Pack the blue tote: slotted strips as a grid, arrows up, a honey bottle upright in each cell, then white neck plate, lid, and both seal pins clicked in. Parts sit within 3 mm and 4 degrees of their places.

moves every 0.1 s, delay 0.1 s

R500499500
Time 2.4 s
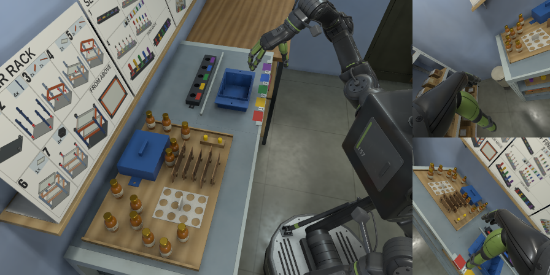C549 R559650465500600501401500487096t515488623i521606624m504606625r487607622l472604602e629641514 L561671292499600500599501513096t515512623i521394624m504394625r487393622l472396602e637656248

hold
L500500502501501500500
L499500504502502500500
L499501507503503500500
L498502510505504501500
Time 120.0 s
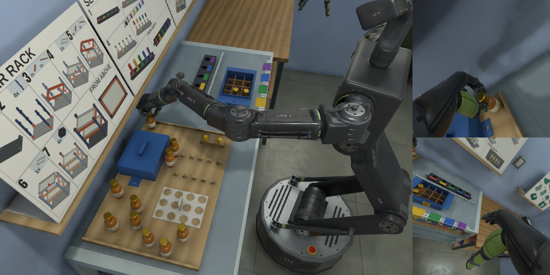C549 R621650565501600500412500548096t515488623i521606624m504606625r487607622l472604602e706642564 L447712471481598504595519477019t515469624i524435625m506435625r490459565l479461559e531660407

Li499509497m500510496r500500497l501500497
Lt501485495r500500497
Li498508498m500510497l501499498
Lm500509497r500500497l500500498
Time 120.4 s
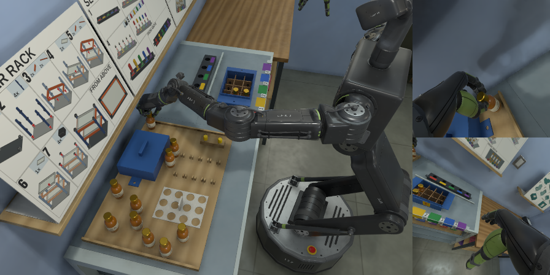C549 R621650565501600500412500548096t515488623i521606624m504606625r487607622l472604602e706642564 L447712471481598504595519477017t515469624i524436625m506436625r490460561l479461556e531660407

L501496499i499507498l500500498
L501485499500501500500t501485496r500499497l500500498
L502471498501504500500t501486496i499506498m500508497l500499498
L509459496501507500500
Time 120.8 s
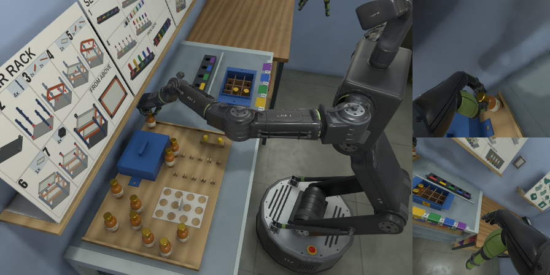C549 R621650565501600500412500548096t515488623i521606624m504606625r487607622l472604602e706642564 L447710472481598504595519476018t515469624i524436625m507436625r491460558l479460553e531659406

L520455493500510500500r499499499l500499499e499477473
L532458491500511500500t501485495m499508497r499499499l500499499e502477463
L541465490500511500500
L547472496500512499500
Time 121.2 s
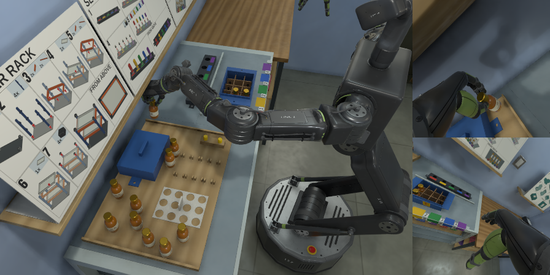C549 R621650565501600500412500548096t515488623i521606624m504606625r487607622l472604602e706642564 L455693470482598507591520464018t515469624i523436625m507436625r490458557l479459552e531650394

L550478505499513499500
L549486517499512499500
L548492526500511499500e500495502
L546496531500511499500e499494508
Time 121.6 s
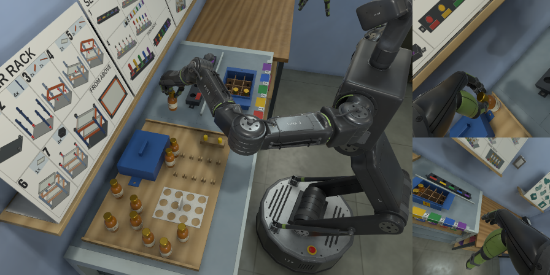C549 R621650565501600500412500548096t515488623i521606624m504606625r487607622l472604602e706642564 L478683473483598510583519447018t515469624i523436625m506436625r490458556l478459551e533646384

L545498533500511499500e498494514
L544498533500510499500
L545498533500510499500
L544498532500511499500
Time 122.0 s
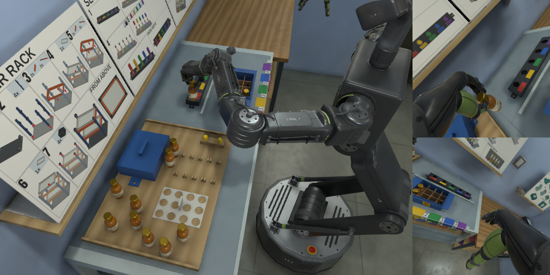C549 R621650565501600500412501548096t515488623i521606624m504606625r487607622l472604602e706642564 L494683487486598512575518436018t515469624i523436625m506436625r490458556l478459551e533645389

L543499532500511499500
L544499533500510500500e499496527
L543500532500509500500e500496529
L541505530501510499500t500485495r500499499e501500528
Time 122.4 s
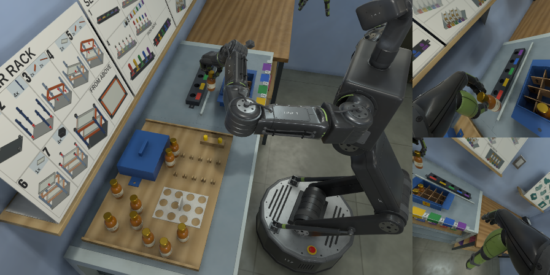C549 R621650565501600500412500548096t515488623i521606624m504606625r487607622l472604602e706642564 L513683502488598513564518425018t515469624i523436625m506436625r490458556l478459551e532644399

L537511527501511499500
L523515516500509500500
L509515505500506500500
L501510499
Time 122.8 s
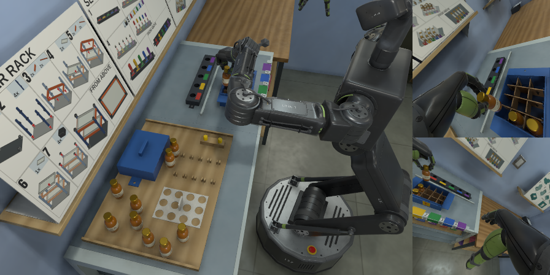C549 R621650565501600500412500548096t515488623i521606624m504606625r487607622l472604602e706641564 L528689514491599514552517416018t515469624i523436625m506436625r490457556l478459551e532647409

L500504498
hold
hold
hold
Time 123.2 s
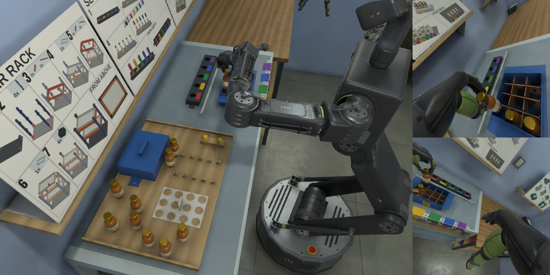C549 R621650565501600500412500548096t515488623i521606624m504606625r487607622l472604602e706641564 L528691513491599515551517416018t515469624i523436625m506436625r490457556l478459551e532648409

hold
hold
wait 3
L500502496499500501500
L500506494498500501500
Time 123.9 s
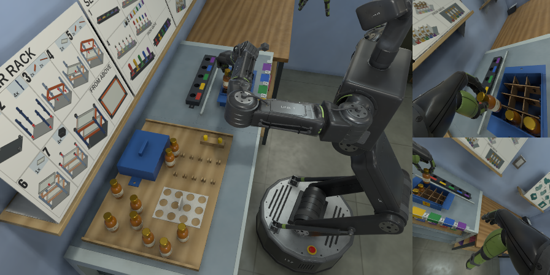C549 R621650565501600500412500548096t515488623i521606624m504606625r487607622l472604602e706641564 L528691513491599514551517416018t515469624i523436625m506436625r490457556l478459551e532648409

L500511495
L501513497499500500500
L501514498t499485496
L501515499
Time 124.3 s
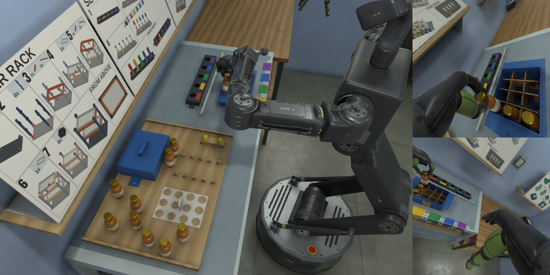C549 R621650565501600500412500548096t515488623i521606624m504606625r487607622l472604602e706641564 L528696512490599512551515415018t515469624i523436625m506436625r490457556l478459551e531649409

L501517499e500508503
L501520499e500509502
L500524499t500487496i499505499e501513503
L500526498t500488496i500504499m500507497e500514501
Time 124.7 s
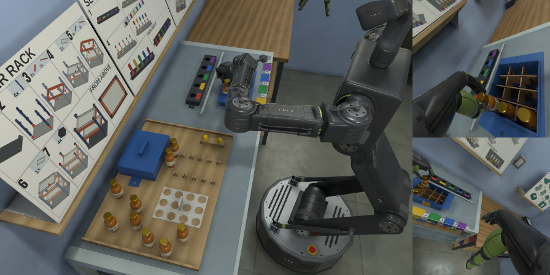C549 R621650565501600500412500548096t515488623i521606624m504606625r487607622l472604602e706641564 L528705512490599512551515415018t514469624i523436625m506436625r490457556l478459551e531653409

L500521498t500489496
L501513499t500490497m500506498
L501505499i499503499
Lt501486496i499505499m500507497
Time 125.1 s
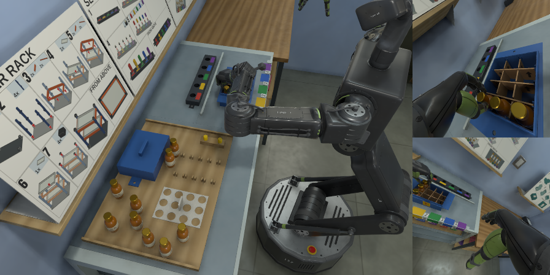C549 R621650565501600500412500548096t515488623i521606624m504606625r487607622l472604602e706641564 L528713512490599512551515415018t514469624i524437625m506436625r490457556l478459551e531658410

Lt501485496m500508497
Lt501485495
Lt501489497i499504499m500506498
Lt500496499i500501499m500502499
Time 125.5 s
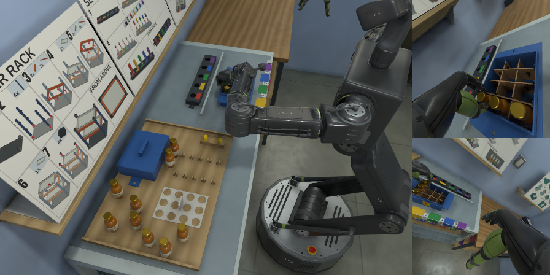C549 R621650565501600500412500548096t515488623i521606624m504606625r487607622l472604602e706641564 L528713512490599512551515415018t514469624i524436625m506436625r490457556l478459551e532659410

Lt500501500i500499500m500499500
Lt499503500i500497500m500497500
Lt499505500i500496500m500495500
hold
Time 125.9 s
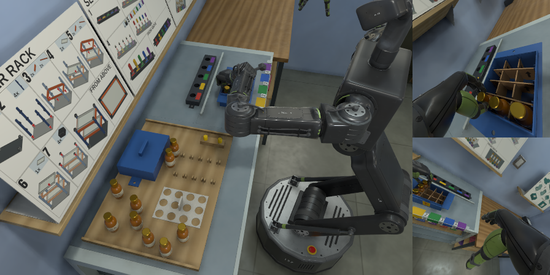C549 R621650565501600500412500548096t515488623i521606624m504606625r487607622l472604602e706641564 L528713512490599512551515415021t515470624i524434625m506435625r490457556l478459551e532659410

Lt499505500m500496501
Lt498506500m500496501
L499498498t498510500i500497500m500492501r500501502l500501502
L499488498t498512501i500496500m500491501r500501504l500501503
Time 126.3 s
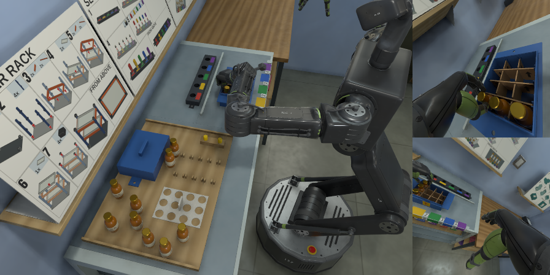C549 R621650565501600500412500548096t515488623i521606624m504606625r487607622l472604602e706641564 L528713512490599512551515415024t516471623i524431625m506433624r490457556l478459551e532659410

L499476497t498513501m500491501
L495465491499500500500t499510501m500499500r500501506l501501505
L489461483499500499500t501500500m500502500r500500504
L481469471498500498500t501496500r500500504l500500503e499481472
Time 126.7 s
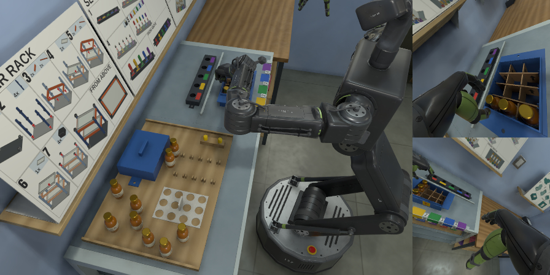C549 R621650565501600500412500548096t515488623i521606624m504606625r487607622l472604602e706641564 L525701509491599511551514415043t514485624i524428625m506425625r490459563l479461557e531652406

L474481462r500500502l500500502e500488464
L470492457499500499500r500500502l500500502e502495460
L470498455498500499500e504499461
L470500455498500498500t500499500r500501501e506501463
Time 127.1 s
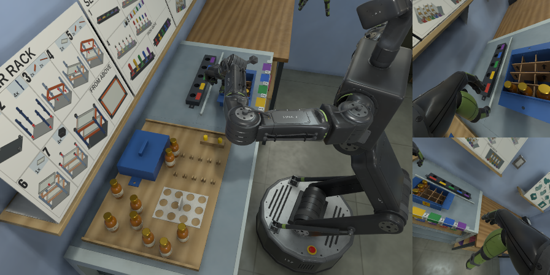C549 R621650565501600500412500548096t515488623i521606624m504606625r487607622l472604602e706642564 L514696491493599508552511415038t515480624i524427625m506427625r490459565l478461559e532649389

L470499456498500499500r500501501e507501466
L470499456498500499500e509501466
L469499455e509501470
L469500455498500498500
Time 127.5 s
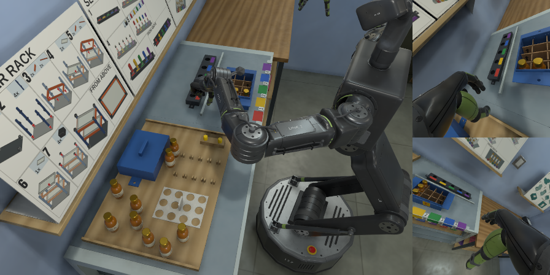C549 R621650565501600500412500548096t515488623i521606624m504606625r487607622l472604602e705642564 L502696474495600506552508415037t515479624i524427625m506427625r490460566l478460559e535649378

L469500455
L470501456498500499500
L470500455498500499500
L470500455
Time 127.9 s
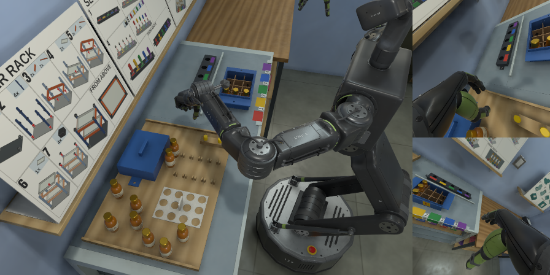C549 R621650565501600500412500548096t515488623i521606624m504606625r487607622l472604602e705642564 L488697453498600503552504415037t515479624i524427625m506427625r490460566l478460559e540651365

L470502456499500499500e506500489
L472505461498500499500
L477508467498500499500
L487513480
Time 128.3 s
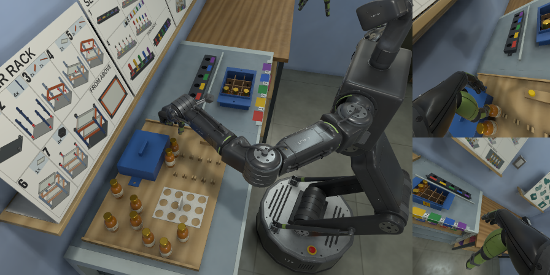C549 R621650565501600500412500548096t515488623i521606624m504606625r487607622l472604602e705642564 L476699436500600501552501415037t515479624i524427625m506427625r490460566l478460559e542652362

L496515492499500500500
L500510499
L501504500
hold
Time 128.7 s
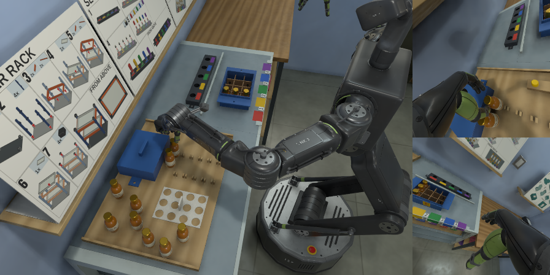C549 R621650565501600500412500548096t515488623i521606624m504606625r487607622l472604602e705642564 L475704434500600500552500414037t515479624i524427625m506427625r490460566l478460559e542654362

hold
hold
hold
L501506499
L501514498
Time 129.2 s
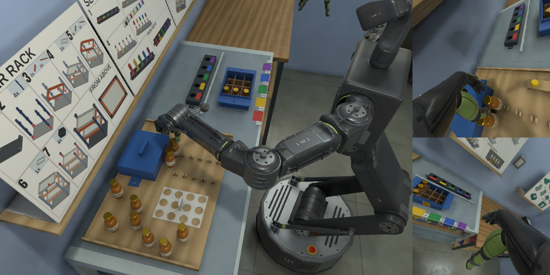C549 R621650565501600500412500548096t515488623i521606624m504606625r487607622l472604602e705642564 L475704434500600500552500415037t515479624i524427625m506427625r490460566l478460559e542654362

L501517498
L501516499
L501509500
hold
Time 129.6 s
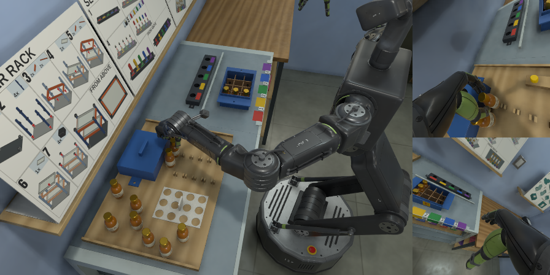C549 R621650565501600500412500548096t515488623i521606624m504606625r487607622l472604602e705642564 L475711434500600500552500415037t515479624i524427625m506427625r490460566l478460559e542657362

hold
Lt500495500i500505500m500506500
Lt500497500i500501500m500501500
L500499499t501485497i499507499m500507498r500500498l501500499
Lt500497500i500504500m500505500r500500501l500501500
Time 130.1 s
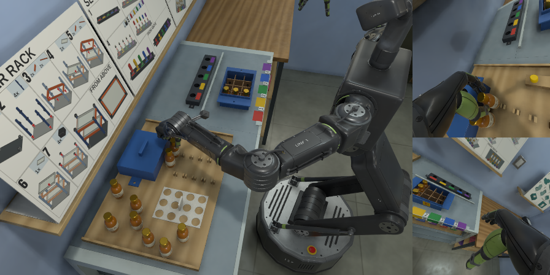C549 R621650565501600500412500548096t515488623i521606624m504606625r487607622l472604602e705642564 L475712434500600500552500415029t515474624i524430625m506430625r490460566l479460559e542657362

Lt500498501m500504501r500500501
Lt500506502i500502501m500498501r500500501
Li500503500
Lt501486496i499506498m500508497r500500498l501499499
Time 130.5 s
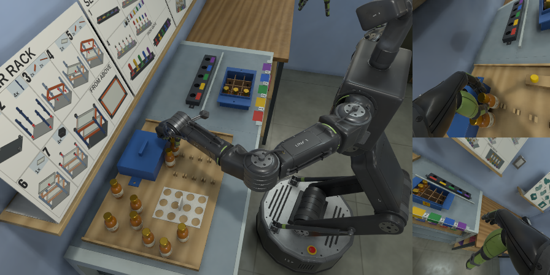C549 R621650565501600500412500548096t515488623i521606624m504606625r487607622l472604602e705642564 L475712434500600500552500415025t515474625i524434625m506433625r490460566l478461559e542657362

Lt503469489i498513495m499517494r500500497l501499497
Lt504462483i497516494m499520492r500500497
Lt503470487i498514495m499516494r500500497l501500497
Lt502478492i499511497m500512496r500500497
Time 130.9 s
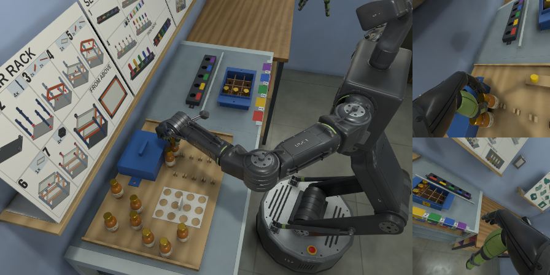C549 R621650565501600500412500548096t515488623i521606624m504606625r487607622l472604602e705642564 L475712434500600500552500414016t516468623i523437624m506436624r490460563l479460557e542657362

Lt501482494i499510497m500511496r500500497l500500498
Lt501485495i499509498m500510497r500500497l500500498
Lt500488496i499507498m500508497l500500498
L501497500t500491498i499505499m500506498r500499497l500499498
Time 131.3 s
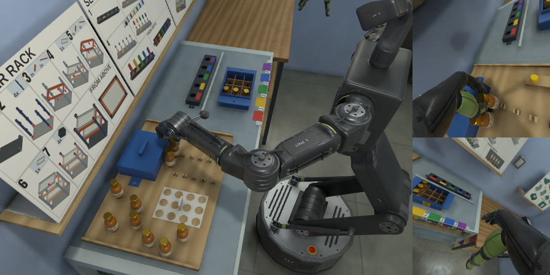C549 R621650565501600500412500548096t515488623i521606624m504606625r487607622l472604602e705642564 L475712434500600500552500414017t516469624i524437625m506436625r490460560l479460554e542657362

L501485500t500492498i499503499l500499498
L501470500t500492498m500505498
L501456500r500499498l500499499
L503448502l500499499e499481502
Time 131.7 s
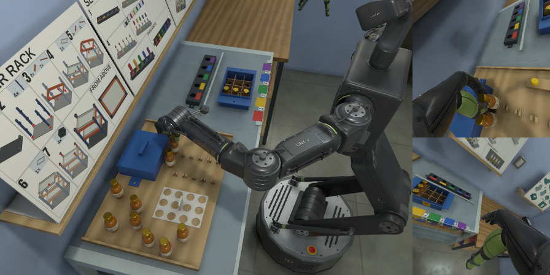C549 R620650565501600500412500548096t515488623i521606624m504606625r487607622l472604602e705642564 L475704434500600500552500415018t516470624i524437625m507436625r490459557l478459552e542655362

L510449510t500490497i499504499r499499499e499480503
L520457521t500489497i499505499m499506498r499498499e499484504
L530474531499500500500t500488496i499505498m499507497e497489507
L536486537t500486496i499507498m500509497e496491509
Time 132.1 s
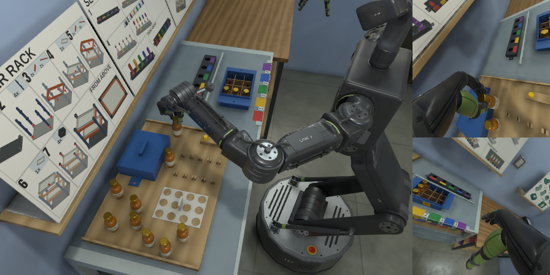C549 R621650565501600500412500548096t515488623i521606624m504606625r487607622l472604602e705642564 L481684440499600500552501415018t516470624i523437625m506436625r490458556l478458551e542648362

L538494540m500509497e495493511
L538497540t500485496i499507498e494492514
L538499541
L538499540
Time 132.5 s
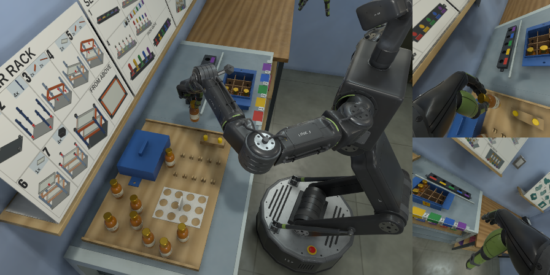C549 R621650565501600500412500548096t515488623i521606624m504606625r487607622l472604602e705642564 L498683460499600499552500415017t515469624i523438625m506436625r490457556l478458551e539644369

L539498540t500487496i499506498m500508497
L539498539t500489497i499505499
L538499539t500490497i500504499m500507498
L538499539m500506498e493489535
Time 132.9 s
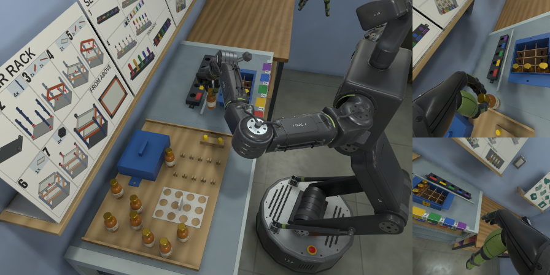C549 R621650565501600500412500548096t515488623i521606624m504606625r487607622l472604602e705642564 L512683475499600500552500415017t515470624i523438625m506436625r490457556l478458551e536642377

L538499539t500491498e495487537
L538498539500500501500t500492498i499503499
L539499539t500493498m500505498
L538498539t500493498i499502499
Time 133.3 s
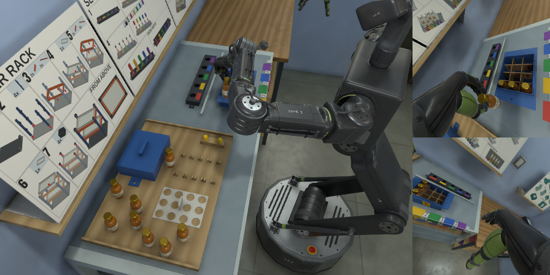C549 R621650565501600500412500548096t515488623i521606624m504606625r487607622l472604602e705642564 L530683495498600499552500415018t515470624i524438625m506436626r490457556l478458551e533637398

L538499539r500500501
L538500538e507492548
L537504537t500490497i500504499m499506497e509495546
L533509533t500489497m499507497e510500543
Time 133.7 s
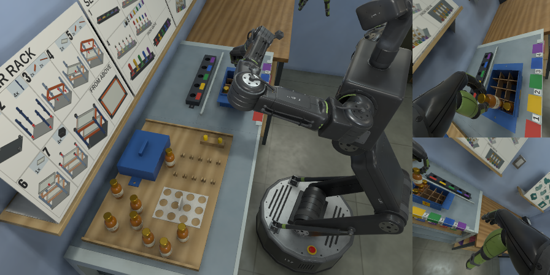C549 R621650565501600500412501548096t515488623i521606624m504606625r487607622l472604602e705642564 L544683511498600499552500415018t515470624i523438625m507436626r490457557l478458551e534635413

L521515521t500488497i499505499r500500499e507505529
L509517508t501487497m500508497
L502512500
L501504498
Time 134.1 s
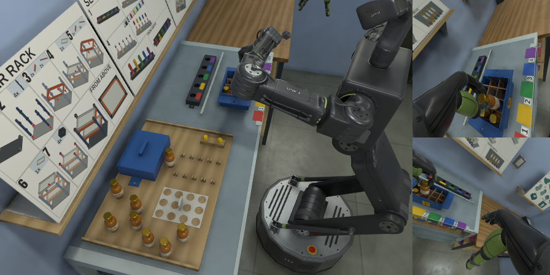C549 R621650565501600500412500548096t515488623i521606624m504606625r487607622l472604602e705642564 L552690519498600499552500415017t515470624i523438625m506436625r490457556l478458551e537636426

Lt500490497m500507498
L501499499t500492498i500503499m500506498
Lt499493498i500502499m500505498
Lt499494498
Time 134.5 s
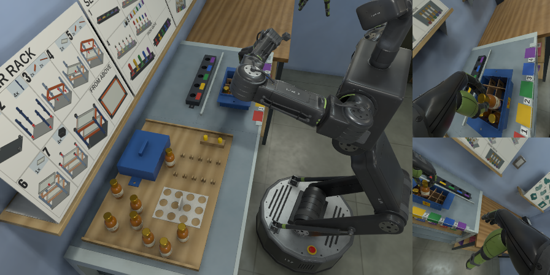C549 R621650565501600500412500548096t515488623i521606624m504606625r487607622l472604602e705642564 L552691519498600500552501415018t515470624i524438625m506436626r490457556l478459551e537637426

Lt499495498m500504498r500500501l500500501
Lt500494498m500505498
Lt500490498i499503500m500506498
Lt501485496i499505499m500508497
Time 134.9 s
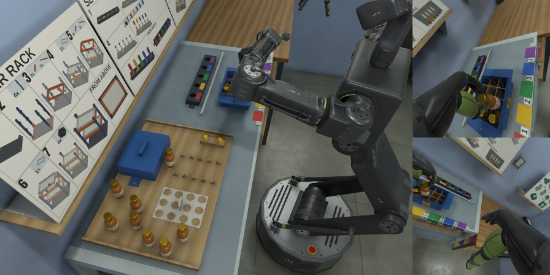C549 R621650565501600500412500548096t515488623i521606624m504606625r487607622l472604602e705642564 L552691519498600500552501415018t515471624i524438625m506436625r490457557l478459552e537637426

Lt501484495i499506498m500509496r500500499l501500500
Lt501487496m500508496l501500499
L499502498499500501500t500489497i499504499m500508497
L498507497498501502500
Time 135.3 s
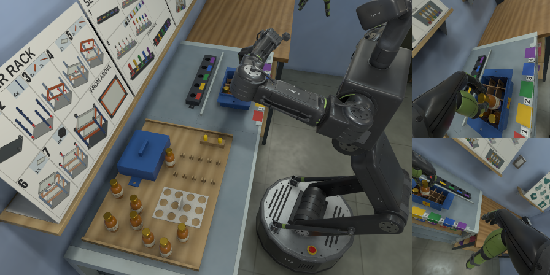C549 R621650565501600500412500548096t515488623i521606624m504606625r487607622l472604602e705642564 L552691519497600499552501415017t515470624i524438625m507437625r490457556l478459551e537637426

L499511497i499504499
L500512498
L500513498t500490497m499507497
L500514498i499503499
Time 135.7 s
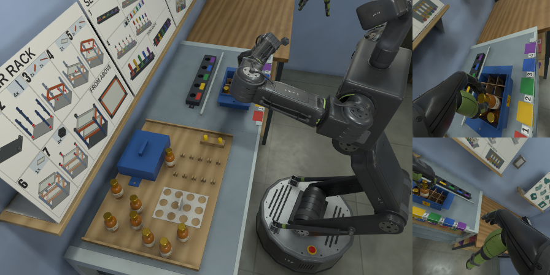C549 R621650565501600500412500548096t515488623i521606624m504606625r487607622l472604602e705642564 L551696518496600498551500414018t515470624i523438625m507436625r490457556l478459551e536639427

L501517498t500491498
L501520499t500490498
L501523499t500489497i500504498e500511504
L500523499i500504499e500512504
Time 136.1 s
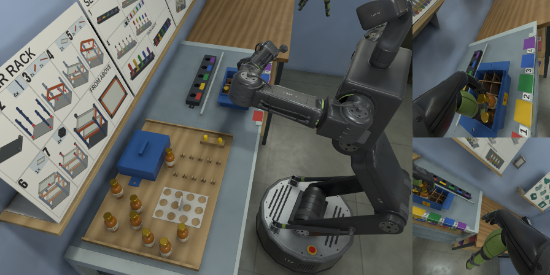C549 R621650565501600500412500548096t515488623i521606624m504606625r487607622l472604602e705642564 L551705518496600498551500414018t515470624i523438625m506437625r490457556l478459551e536644427

L500519499t500490497e500510503
L501512498
L501505498
hold
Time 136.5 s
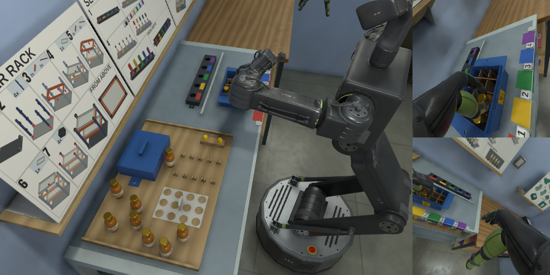C549 R621650565501600500412500548096t515488623i521606624m504606625r487607622l472604602e705642564 L551712518496600498551500414018t515470624i524438625m506437625r490457556l478459551e536648428

Li499503499
hold
L500499499t500492498m500505498
Lt500497499i500501499m500502499
Lt500501500i500499500m500499500
Lt500503500i500497500m500497500
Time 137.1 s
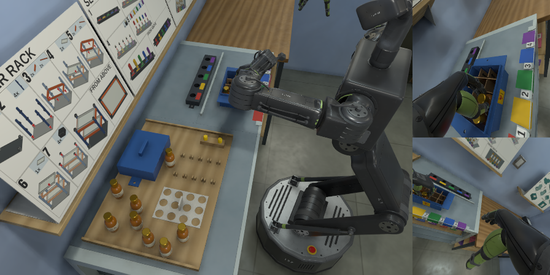C549 R621650565501600500412500548096t515488623i521606624m504606625r487607622l472604602e705642564 L551713518496600498551500414019t515471624i523438625m506436625r490457556l478459551e536648428

Lt500505500i500495500m500495500
hold
Li500496500r500501501l500501501
hold
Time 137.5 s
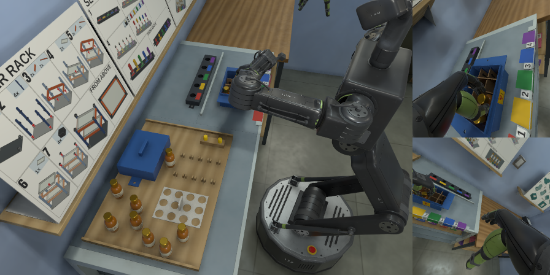C549 R621650565501600500412500548096t515488623i521606624m504606625r487607622l472604602e705642564 L551712518496600498551500414027t515474624i523433625m506431625r490457556l478459551e536648428

L501497498t500506500i500496500m500496500r500501502l500501502
L501487498t501507500i500496500r500501504l501502503
L499475498t501507501i500497501r500501503l501501505
L492465490t500502500r500501506
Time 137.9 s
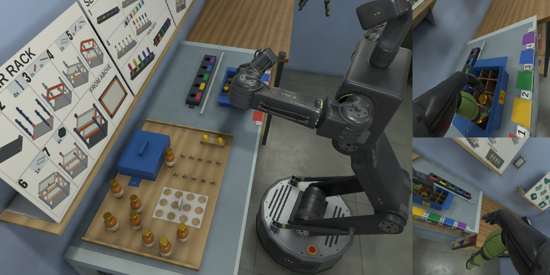C549 R621650565501600500412500548096t515488623i521606624m504606625r487607622l472604602e705642564 L551707518496600498551500414037t515480624i523428625m506428625r490459560l479461554e536646427

L484462480500500499500t500499500l500500502
L474471468r500500504l500500502e493484463
L468484460r500500502e492492454
L465494456r500500502l500500502e493500449
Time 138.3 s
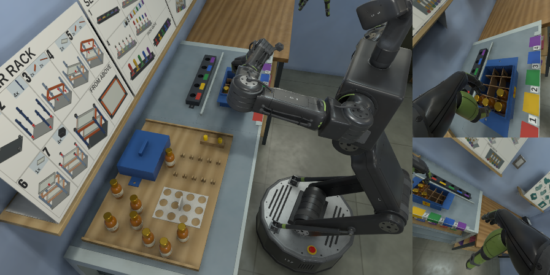C549 R621650565501600500412500548096t515488623i521606624m504606625r487607622l472604602e705642564 L543696508497600498552500414037t515480624i523428626m506427625r490460565l478461557e534640417

L464498456501500500500e496505449
L464500457l500500502e500504451
L464500456
L465499456500500499500
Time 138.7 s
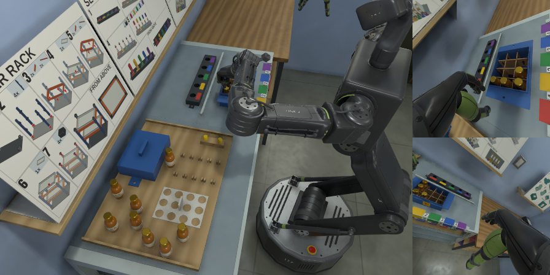C549 R621650565501600500412500548096t515488623i521606624m504606625r487607622l472604602e705642564 L526696487497600499551500414037t515480624i523428626m506427625r490460566l478461560e533642390

L464499456
L464500456e510504460
L464500455
L464499455
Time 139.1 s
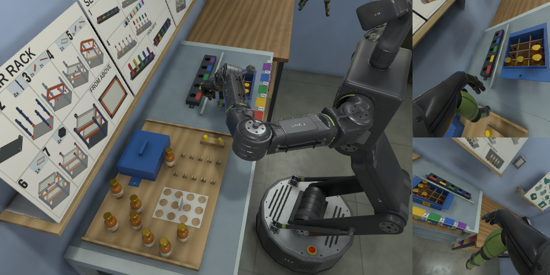C549 R621650565501600500412500548096t515488623i521606624m504606625r487607622l472604602e705642564 L510696468498600499551500414037t515480624i523428626m506427625r490460566l478461560e537644373

L464500456
L464500457
L464500457
L464499456501500500500e510503482
